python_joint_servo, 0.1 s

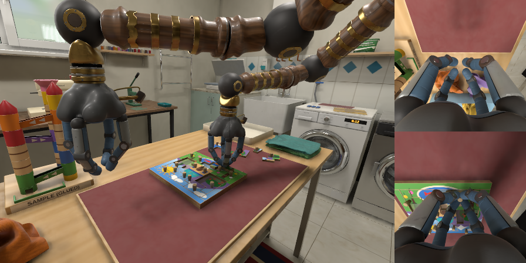R joints 53 54 -110 107 50 -85 -60, 526 -156 64, 0 0 -100, -53 85 0, 7, tips 0 -14 179, 13 0 179, 0 13 180, -14 0 178. L joints -50 63 93 97 -63 -91 -16, 657 246 180, 0 0 -100, -84 -54 0, 22, tips 0 20 179, 21 0 179, 0 -21 179, -21 0 179. Torso joints 480. Camera 261 460 388, 51 -80 -30, -84 -54 3
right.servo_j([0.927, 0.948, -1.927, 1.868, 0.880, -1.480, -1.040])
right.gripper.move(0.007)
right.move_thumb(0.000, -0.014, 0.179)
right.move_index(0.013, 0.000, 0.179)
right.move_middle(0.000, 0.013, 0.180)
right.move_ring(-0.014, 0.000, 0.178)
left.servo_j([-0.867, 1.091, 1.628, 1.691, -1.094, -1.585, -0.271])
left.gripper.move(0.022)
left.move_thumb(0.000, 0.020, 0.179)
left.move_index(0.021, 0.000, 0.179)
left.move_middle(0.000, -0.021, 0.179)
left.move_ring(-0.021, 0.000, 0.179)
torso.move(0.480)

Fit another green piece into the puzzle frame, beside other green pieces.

right.servo_j([0.926, 0.945, -1.930, 1.863, 0.877, -1.476, -1.042])
right.gripper.move(0.000)
right.move_thumb(0.000, -0.006, 0.175)
right.move_index(0.002, 0.000, 0.173)
right.move_middle(0.001, 0.001, 0.173)
right.move_ring(-0.005, 0.000, 0.173)
left.gripper.move(0.021)
left.move_thumb(0.000, 0.020, 0.178)
